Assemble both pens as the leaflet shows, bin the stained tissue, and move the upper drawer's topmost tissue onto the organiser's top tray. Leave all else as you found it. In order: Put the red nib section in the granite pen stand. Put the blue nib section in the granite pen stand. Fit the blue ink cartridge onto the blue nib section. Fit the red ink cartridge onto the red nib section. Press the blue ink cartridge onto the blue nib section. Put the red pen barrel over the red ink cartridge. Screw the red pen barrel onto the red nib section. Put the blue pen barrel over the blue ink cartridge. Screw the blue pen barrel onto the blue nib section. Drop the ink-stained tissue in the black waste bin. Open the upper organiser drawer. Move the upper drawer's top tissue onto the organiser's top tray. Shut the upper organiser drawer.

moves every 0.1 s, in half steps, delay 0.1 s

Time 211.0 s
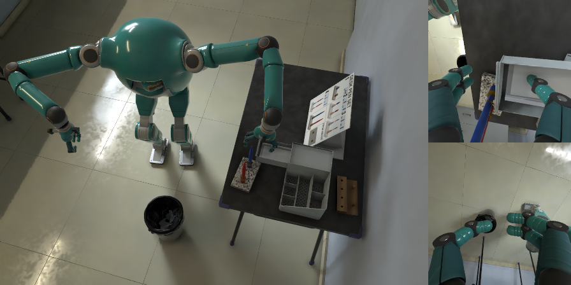C559 R333852469500600500495500600021t500480629i512519630m488518630e280788521 L542839456486599503595515474095t500557645i512445647m488445647e548763526

L500502500
hold
Lt500500501
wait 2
L500496500502500501500
L500494500
L505496498
L511496497
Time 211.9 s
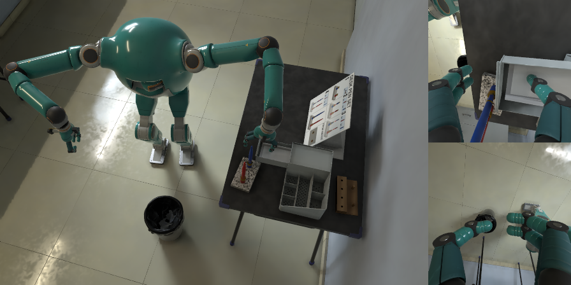C559 R333852469500600500495500600021t500480629i512519630m488518630e280788521 L542839456485599504595515474095t500557646i512445647m488445647e548763526

L508488498
L503480499
L503484499
hold
hold
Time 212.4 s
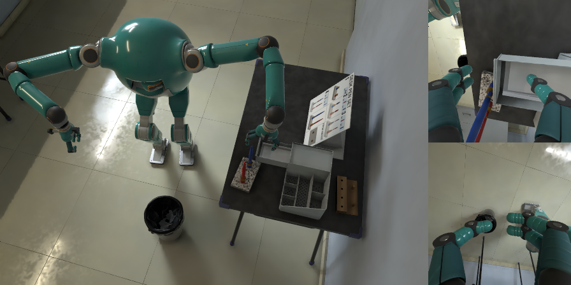C559 R333852469500600500495500600021t500480629i512519630m488518630e280788521 L544836456485599504595515475095t500557646i512445647m488445647e548763526

hold
hold
L484504500
L470510497
L474516497
L489516499
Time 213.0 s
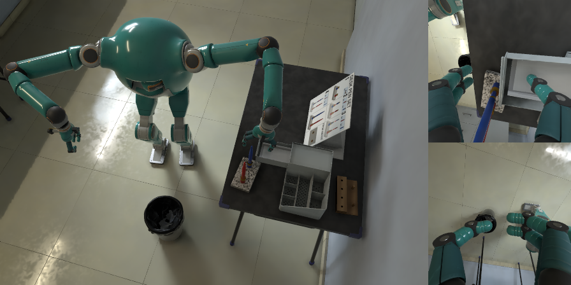C559 R333852469500600500495500600021t500480629i512519630m488518630e280788521 L540837455485599504595515474095t500557646i512445647m488445647e548763526

L500510500
L505504498
L508502498
L508500498
hold
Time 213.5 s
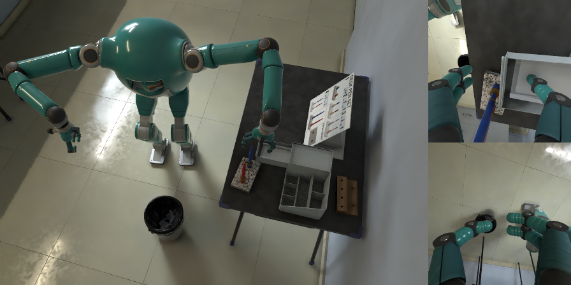C559 R333852469500600500495500600021t500480629i512519630m488518630e280788521 L540839455485599504595515474095t500557646i512445647m488445647e548764525

hold
hold
L500488500
L497478501
L485482506
L472490509
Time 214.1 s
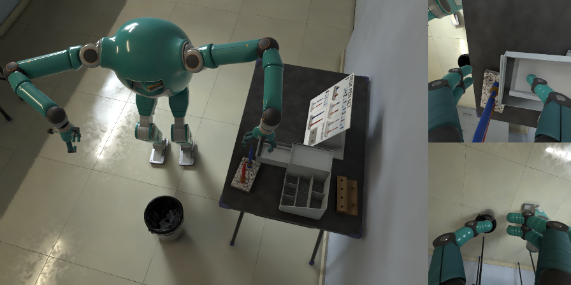C559 R333852469500600500495500600021t500480629i512519630m488518630e280788521 L540837455485599504595515474095t500557646i512445647m488445647e548764525

L466496508e501498507
L466500508e502502505
L473504508
L483506506
L492504502
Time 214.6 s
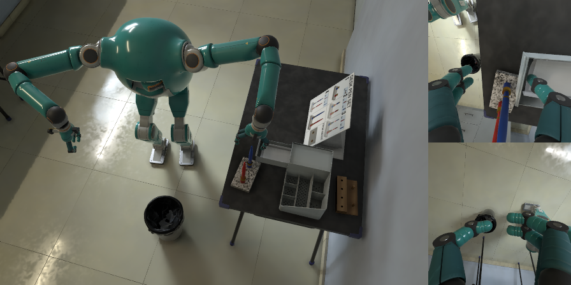C559 R333852469500600500495500600021t500480629i512519630m488518630e280788521 L532836457485599504595515474095t500557646i512445647m488445647e548763527

hold
hold
hold
L496504502
L495510504
L498516503
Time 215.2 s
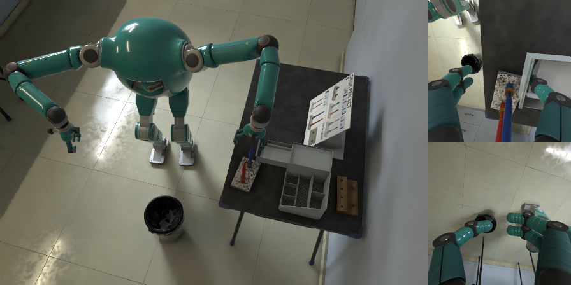C559 R333852469500600500495500600021t500480629i512519630m488518630e280788521 L531837457485599504595515474095t500557646i512445647m488445647e548763527

L500516504
L501512510
L505504516t500499500
L504500521
L505500519
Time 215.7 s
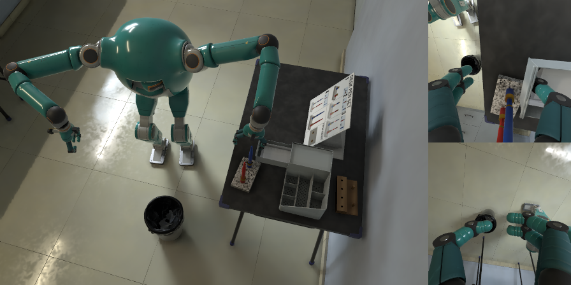C559 R333852468500600500495500600021t500480629i512519630m488518630e280788521 L531840460485599504595515474096t500557646i512445647m488445647e548762528

L510500510t500498500
L514498499
L515494494
L512494495t500501500
Lt500501500
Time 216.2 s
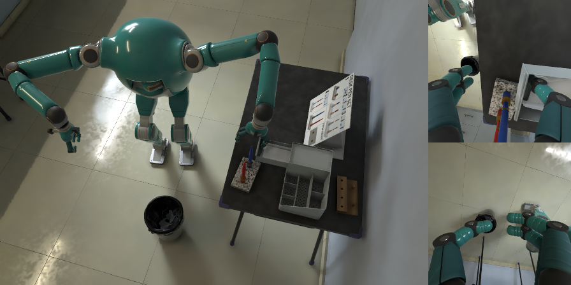C559 R333852469500600500495500600021t500480629i512519630m488518630e280788521 L534839462485599504595515475094t500556646i512445647m488445647e547760530

L501498498
hold
hold
L506498497
L512498495
L513498494
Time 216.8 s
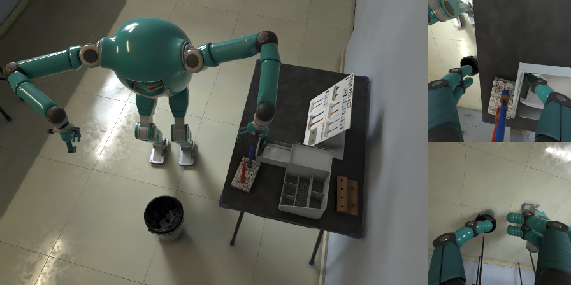C559 R333852469500600500495500600021t500480629i512519630m488518630e280788521 L535838461485599504595515474095t500557646i512445647m488445647e547760530

L514498492
L514496492
L512496491
L508496493
hold
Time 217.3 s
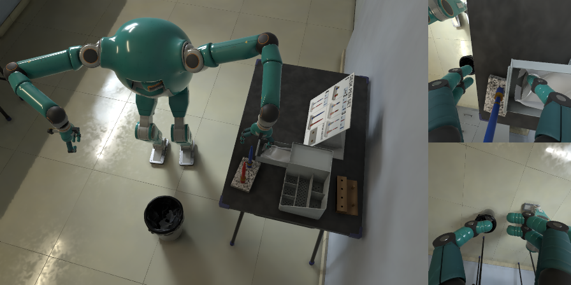C559 R333852469500600500495500600021t500480629i512519630m488518630e280788521 L539837459485599504595515474095t500557646i512445647m488445647e548761528

hold
hold
hold
hold
hold
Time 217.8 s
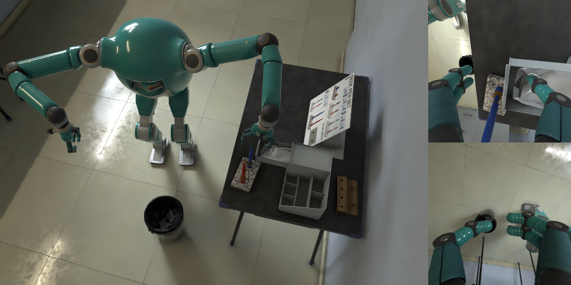C559 R333852469500600500495500600021t500480629i512519630m488518630e280788521 L539837459485599504595515474095t500557646i512445647m488445647e548761528

hold
L498496499
L496492500
hold
L500498500
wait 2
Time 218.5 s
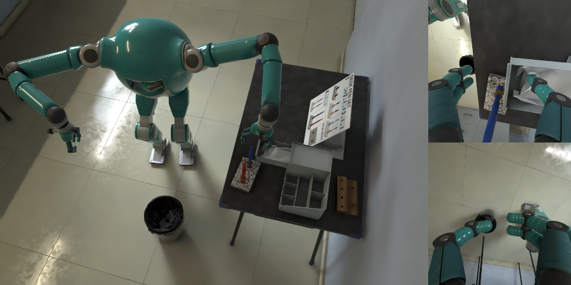C559 R333852469500600500495500600021t500480629i512519630m488518630e280788521 L539836459485599504595515474095t500557646i512445647m488445647e548761529

L495498497
L491498492
L490500490
L494500487
L496500486
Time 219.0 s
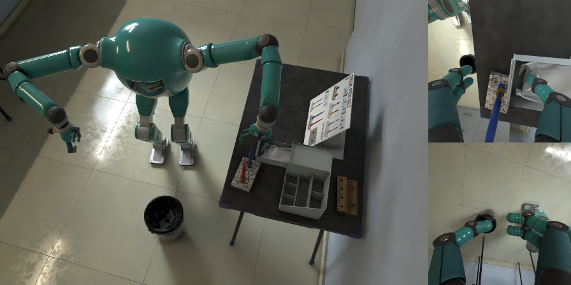C559 R333852469500600500495500600021t500480629i512519630m488518630e280788521 L537836457485599504595515474095t500557646i512445647m488445647e548762528

L498500487
hold
hold
hold
L506500497
L513500494
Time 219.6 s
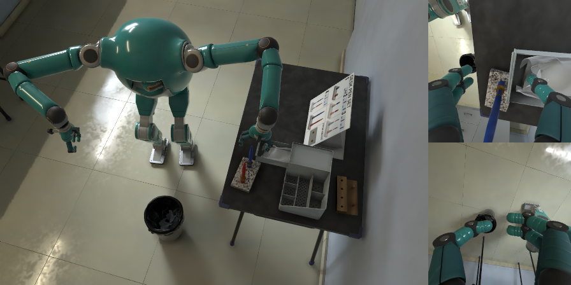C559 R333852469500600500495500600021t500480629i512519630m488518630e280788521 L537836455485599504595515474095t500557646i512445647m488445647e548764525

L516500493
L515500494
L509500496
L503502499
hold
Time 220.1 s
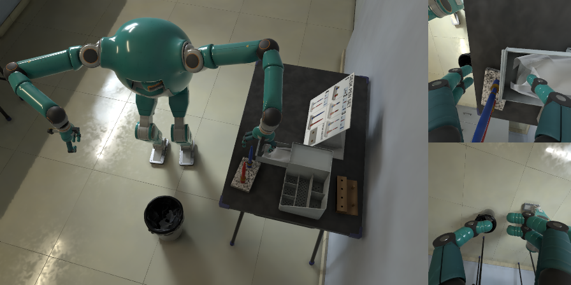C559 R333852469500600500495500600021t500480629i512519630m488518630e280788521 L540836453485599504595515474095t500557646i512445647m488445647e549765524

hold
L509500496
L517500494
L520500493
L521500491
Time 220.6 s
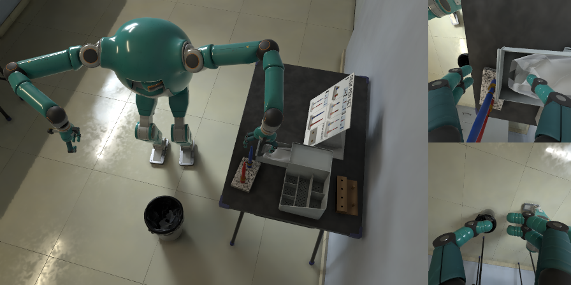C559 R333852469500600500495500600021t500480629i512519630m488518630e280788521 L542836453485599504595515474095t500557646i512445647m488445647e549766524

L519500490
L518500492
hold
hold
hold
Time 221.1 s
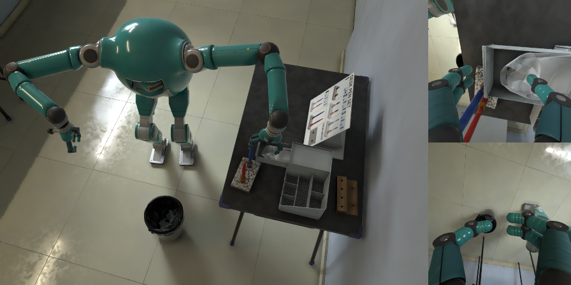C559 R333852469500600500495500600021t500480629i512519630m488518630e280788521 L547836451485599504595516474095t500557646i512445647m488445647e549768522

hold
hold
hold
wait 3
L487496502t500498500m500501500
L476492505t500490500i500509500m500509500
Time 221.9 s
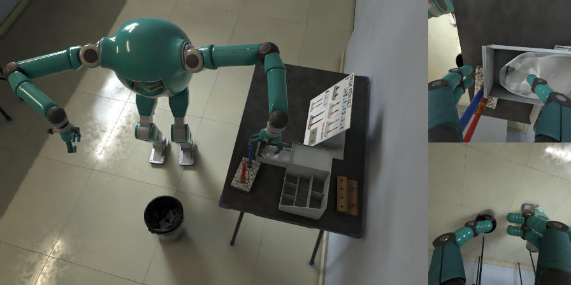C559 R333852469500600500495500600021t500480629i512519630m488518630e280788521 L546836451485599504595515475095t500557646i512445647m488445647e549768522

L478486506t500488500i500511500m500511500
L486480504t500490500i500511500m500511500
L493476501t500494500i500511500m500511500
L498476499500500500500t500496500i500511500m500512500
L504482498t500496500i500512500m500512500
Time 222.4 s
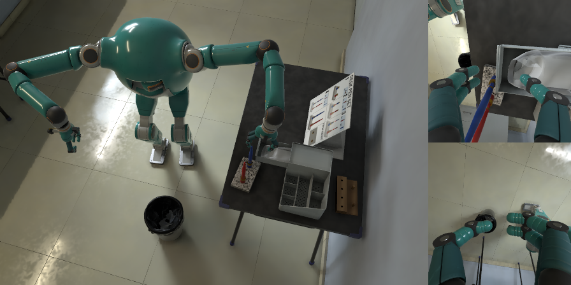C559 R333852469500600500495500600021t500480629i512519630m488518630e280788521 L542830452485599504595515474066t500544646i512461647m488461647e549766524

L508486498499500497500t500494500i500512500m500512500
L510492499t500489500i500513500m500512500
L511496497499500497500t500488500i500513500m500513500
L512498495500500496500t500488500i500512500m500512500
L511498497500500496500t500488500i500506500m500506500
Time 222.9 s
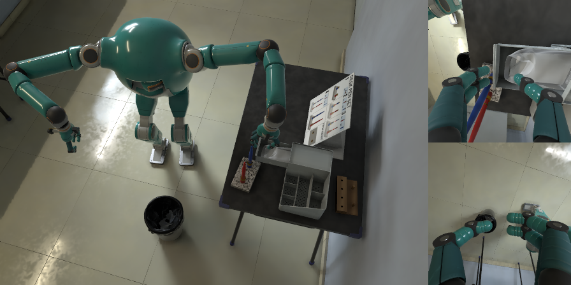C559 R333852469500600500495500600021t500480629i512519630m488518630e280788521 L545828451488599503596513474038t500532646i512477647m488477647e549766524

L511498497499500497500t500488500i500504500m500504500
L513498498499500497500t500494498i500507498m500506498
L513500498499500497500t500497500i500502500m500502500
L511500497499500497500t500496499i500504499m500504499
L512498495498500496500t500489497i500506498m500507498
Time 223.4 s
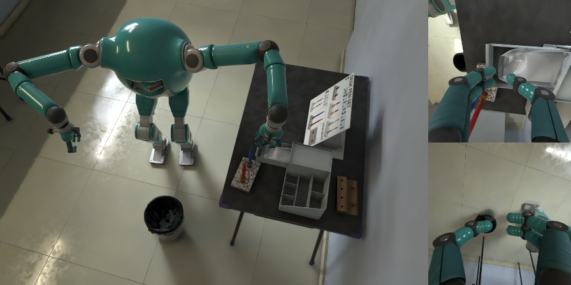C559 R333852469500600500495500600021t500480629i512519630m488518630e280788521 L548828451490599503596510474019t500520645i512485647m488484646e549766523

L512498495t500499500i500500499m500500499
L511498497499500497500t500502501i500497501m500496501
L511498497499500497500
L511498497499500497500i500497501m500497501
L511498497499500497500
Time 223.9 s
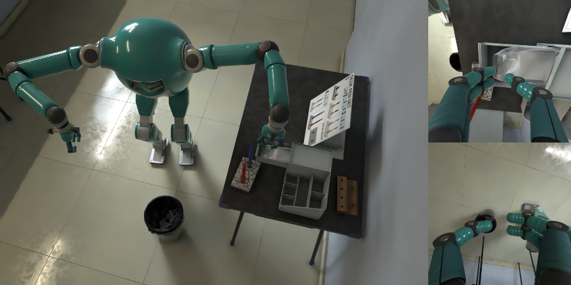C559 R333852469500600500495500600021t500480629i512519630m488518630e280788521 L551827449493600502596507474018t500518645i512484647m488483647e549766523

hold
L503500499
hold
hold
L497512501506500522500
L495524502513500542500
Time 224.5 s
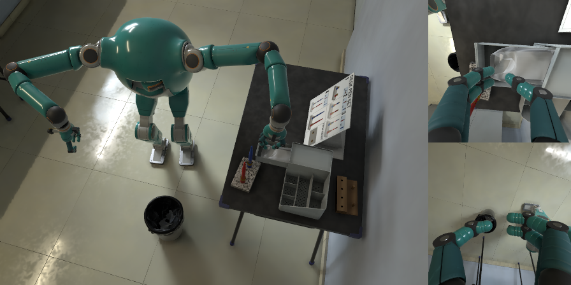C559 R333852469500600500495500600021t500480629i512519630m488518630e280788521 L552827449492600502596508474018t500518645i512483647m488483647e549767522

L496530500513500542500
L496530500509500533500
L497530501504500518500
L500530500501500507500
L504526498500500500500
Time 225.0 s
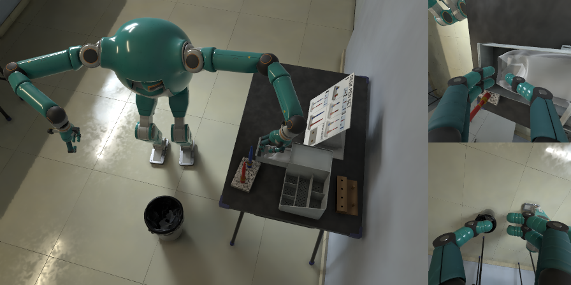C559 R333852469500600500495500600021t500480629i512519630m488518630e280788521 L551836450463592510589538476018t500518645i512483647m488483647e549776514

L509520496
L515510497498500495500
L518504496499500493500
L513500498498500495500
L504500498
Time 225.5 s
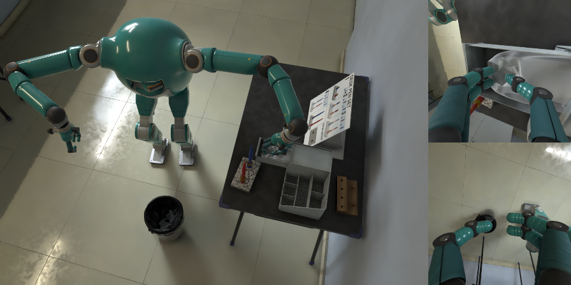C559 R333852469500600500495500600021t500480629i512519630m488518630e280788521 L554839449467594509591534476018t500518645i512483647m488483647e549778513

hold
hold
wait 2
L500502500498500492500
L498504499496500482500
L497504501494500474500
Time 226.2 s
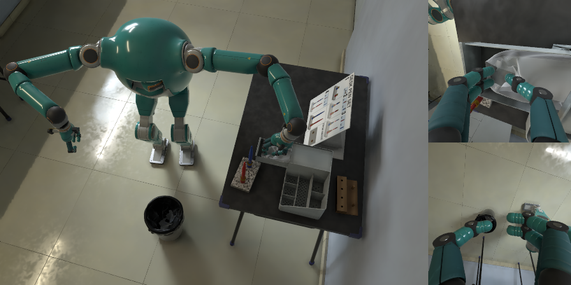C559 R333852469500600500495500600021t500480629i512519630m488518630e280788521 L554839448473596508593528475018t500518645i512483647m488483647e549776515

L496506500490500469500
L496504500490500469500
L496504500491500474500
L498506499495500484500
L500508500497500489500
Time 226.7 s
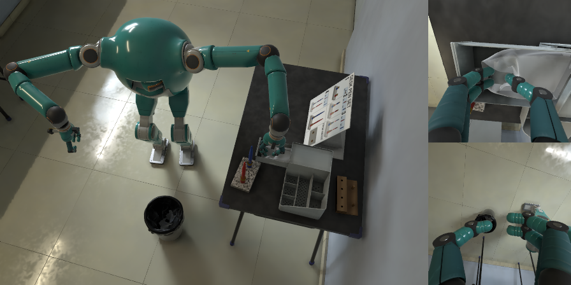C559 R333852469500600500495500600021t500480629i512519630m488518630e280788521 L554841448497600501597503474018t500518645i512483647m488483647e549769521

L500506500
hold
hold
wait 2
L497502501t500498500i500503500m500502500
L495502502t500496500i500505500m500505500
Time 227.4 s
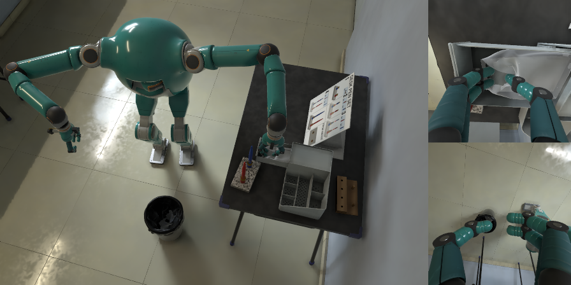C559 R333852469500600500495500600021t500480629i512519630m488518630e280788521 L554841448500600500597500474018t500518645i512483647m488483647e549768521

L495502502t500496500i500505500
L496502500t500496500m500504500
Li500502499m500502499
Lt500495498i500505498m500504498
Lt500492497i500507498m500507498
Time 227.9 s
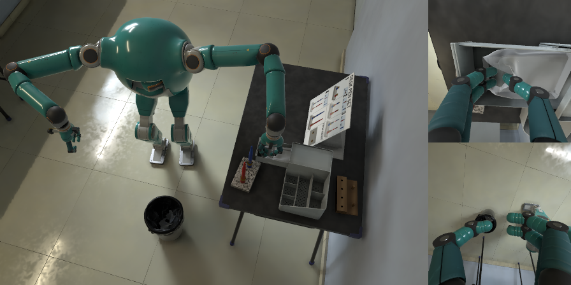C559 R333852469500600500495500600021t500480629i512519630m488518630e280788521 L553841448500600500597500474008t500513645i512489646m488488646e549768521

Li500506498
L500500500
hold
Lt500499500i500502500m500501500
Li500501500
hold
Lt500500501m500499500
Lt500501501i500500501m500498501
Lt500502501i500499501
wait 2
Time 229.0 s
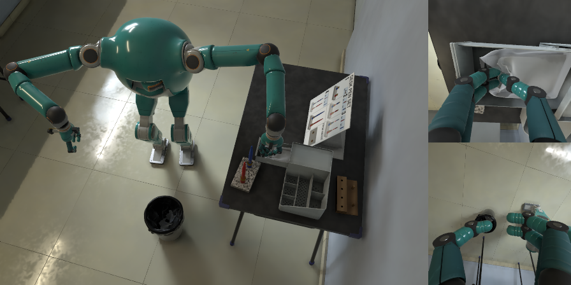C559 R333852469500600500495500600021t500480629i512519630m488518630e280788521 L553841448500600500597500474000t500510645i512493647m488492646e549768521

hold
hold
hold
Lt500502501i500499501m500499501
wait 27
Lt500499500i500501500m500501500
Lt500496498i500504498m500503498
Lt500492497i500506497m500506497
Lm500505498
hold
hold
L499498502
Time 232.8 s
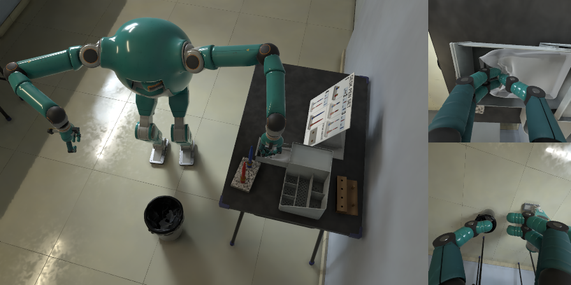C559 R333852469500600500495500600021t500480629i512519630m488518630e280788521 L553841448500600500597500474000t500507644i512494646m488495645e549768521

L497490501i500505498m500503499
L496482500
L496478500
L496482502
L499490502
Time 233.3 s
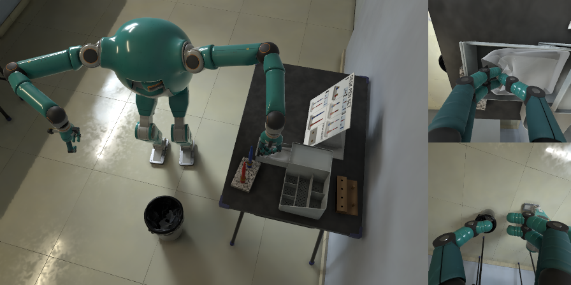C559 R333852469500600500495500600021t500480629i512519630m488518630e280788521 L552838449500600500597500474000t500507644i512494646m488496645e549767522

hold
L500500500
hold
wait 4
L492492502
L483482506
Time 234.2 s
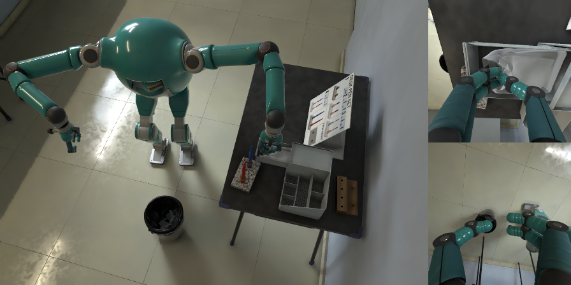C559 R333852469500600500495500600021t500480629i512519630m488518630e280788521 L552837449500600500597500474000t500507644i512494646m488496645e549767522

L476474510
L474474513e501494510
L470478513e502496513
L465484513e499490511
L464492514
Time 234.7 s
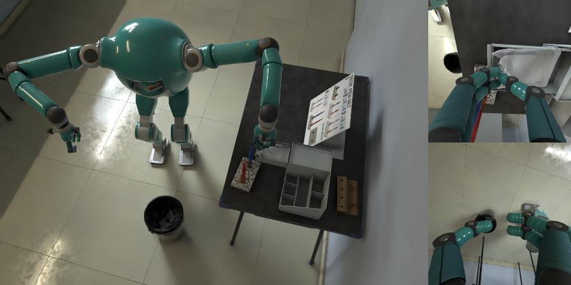C559 R333852469500600500495500600021t500480629i512519630m488518630e280788521 L544831452500600500597500474000t500506644i512494646m488496645e549764525

L465494513
L479498509
hold
hold
hold
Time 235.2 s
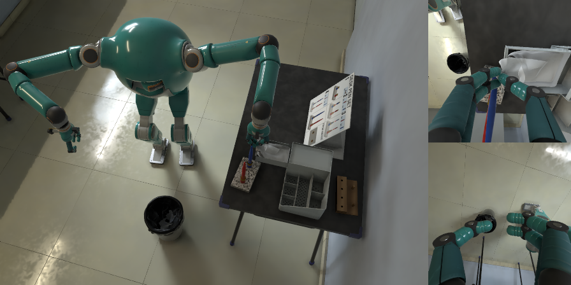C559 R333852469500600500495500600021t500480629i512519630m488518630e280788521 L538830454500600500597500474000t500506644i512494646m488496645e548762527

L498500499
hold
L500500500
hold
L497500501
L484500505
L469498510
L460498514
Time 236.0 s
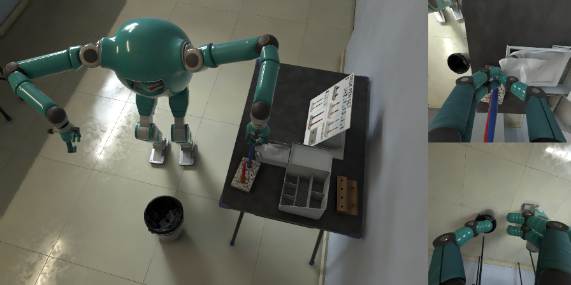C559 R333852469500600500495500600021t500480629i512519630m488518630e280788521 L537830454499600500597501474000t500506644i512494646m488496645e548762527

L457498515
L461498512
L465498510
L478498506
hold
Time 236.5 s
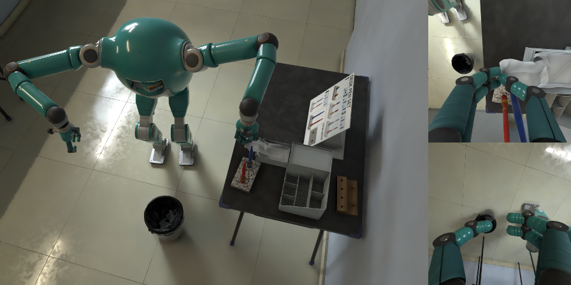C559 R333852469500600500495500600021t500480629i512519630m488518630e280788521 L526829458500600500597500474000t500506644i512494646m488496645e548761528

L500500500
hold
hold
hold
hold
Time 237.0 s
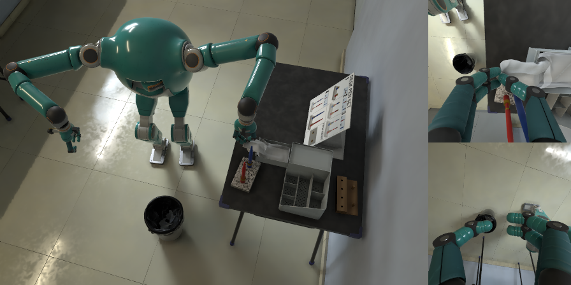C559 R333852469500600500495500600021t500480629i512519630m488518630e280788521 L525829458499600500597500474000t500506644i512494646m488496645e548761528

hold
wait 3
L496484502
L495468504
L502458501
L510456499
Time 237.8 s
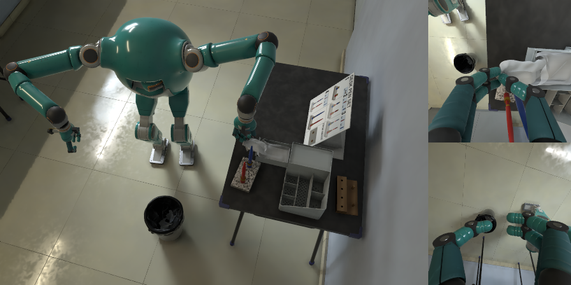C559 R333852469500600500495500600021t500480629i512519630m488518630e280788521 L525823458499600500597500474000t500506644i512494646m488496645e547760529

L519452495501500498500
L526452494
L525456493
L522464494
L512480495
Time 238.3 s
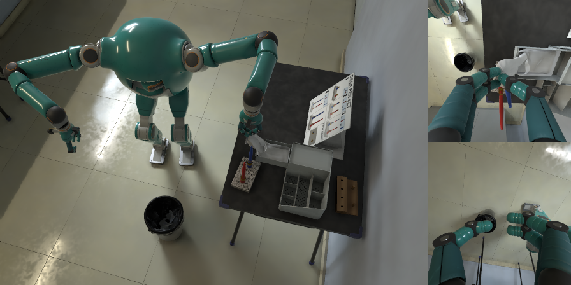C559 R333852469500600500495500600021t500480629i512519630m488518630e280788521 L530812457500600500597500474000t500506644i512494646m488496645e547760529

hold
L500500500
hold
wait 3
L509474496499500497500
L520448493498500495500
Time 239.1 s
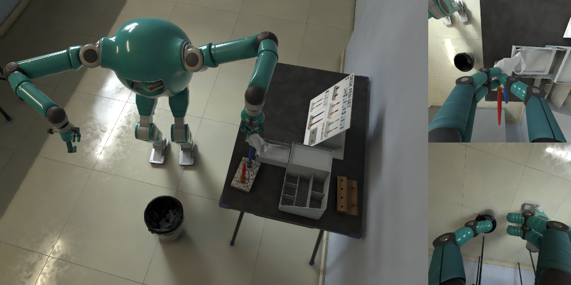C559 R333852469500600500495500600021t500480629i512519630m488518630e280788521 L532808456501600500597499474000t500506644i512494646m488496645e547760528

L539438488498500492500
L558446482497500489500
L578466475495500484500
L595488471495500481500
L602500470495500481500
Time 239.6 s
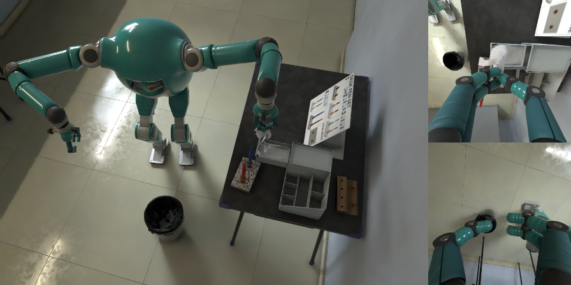C559 R333852469500600500495500600021t500480629i512519630m488518630e280788521 L550797451512599497596487474000t500506644i512494646m488496645e548764523

L603502469495500481500
L603502469494500478500
L603504469494500478500
L601502468493500480500
L598502468495500481500e493524464
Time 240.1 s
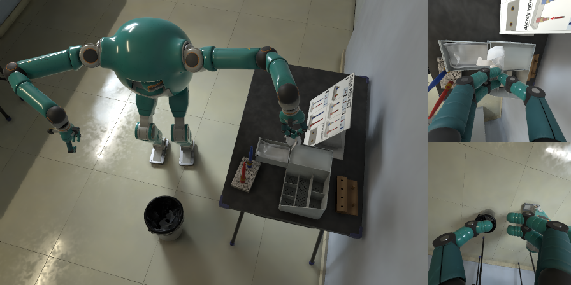C559 R333852469500600500495500600021t500480629i512519630m488518630e280788521 L579797443529595492592470476000t500506644i512494646m488496645e548771515

L579502474496502482500e493516468
L556498481496502486500
L531500490498500492500
hold
hold
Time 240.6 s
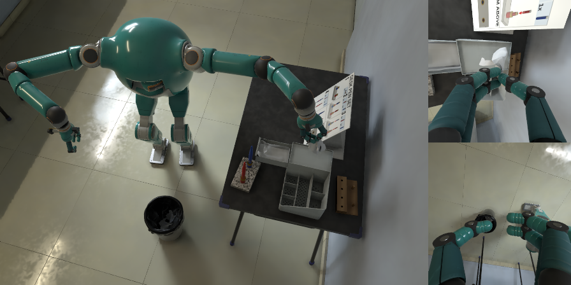C559 R333852469500600500495500600021t500480629i512519630m488518630e280788521 L592798439537592490589462476000t500506644i512494646m488496645e547774509

hold
hold
hold
hold
L501498498
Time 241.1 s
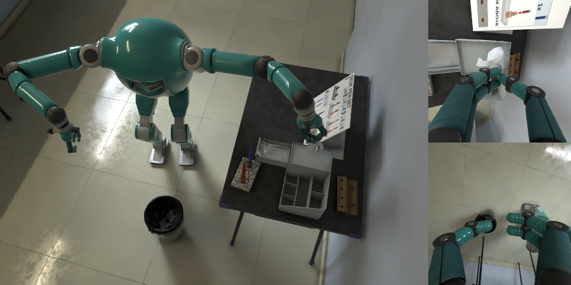C559 R333852469500600500495500600021t500480629i512519630m488518630e280788521 L592797439537592490589461476000t500506644i512494646m488496645e547774509

hold
hold
hold
hold
hold
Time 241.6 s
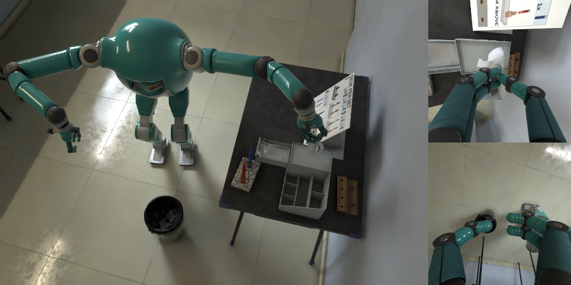C559 R333852469500600500495500600021t500480629i512519630m488518630e280788521 L592797439537592490589461476000t500506644i512494646m488496645e546774509

hold
hold
L510518499
L517538498499500497500
L512550500
L499550502
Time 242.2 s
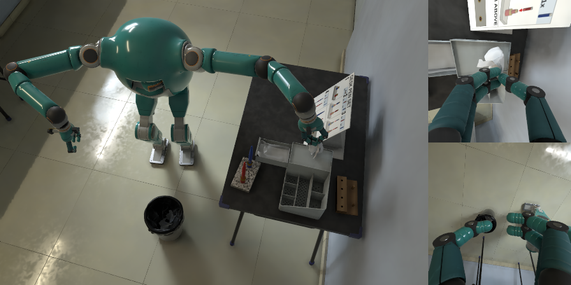C559 R333852468500600500495500600021t500480629i512519630m488518630e280788521 L594803439539592490588460476000t500506644i512494646m488496645e547775510

L481550505500500504500
L469550510501500507500
L466550511502500508500
L471548511503500511500
L477548508504500514500
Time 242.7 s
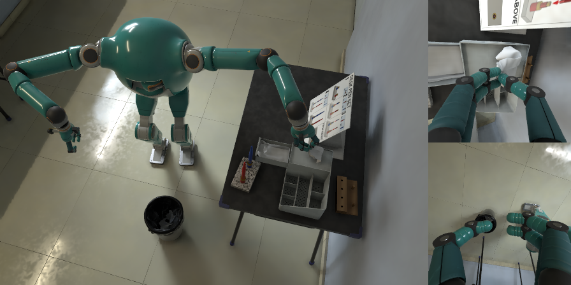C559 R333852469500600500495500600021t500480629i512519630m488518630e280788521 L588816441535593491590464476000t500506644i512494646m488496645e549771517

L481546505504500514500
L482544504502500513500
L484538505503500511500
L492522502
L497508501501500503500
